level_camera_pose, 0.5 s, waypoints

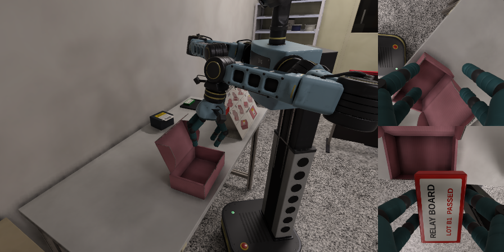R 91 359 797, 0 100 0, 44 0 90, 51, tips 18 -34 131, 19 34 131, -19 33 131, -19 -34 131. L 32 357 563, -21 98 -2, -96 -21 -21, 52, tips 19 34 131, 19 -34 131, -19 -34 131, -19 34 131. Base. Camera 1501, -2 48 88, 100 5 0
R523590449500600500544500590051t500500500i500500500m500500500r500500500 L508589391479598498404479479052t500500500i500500500m500500500r500500500 B500500500

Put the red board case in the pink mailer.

R523589450500600500544500590036t500508499i500487498m500488498r500512498 L508589392479598498404479479053r500501500 B511517500
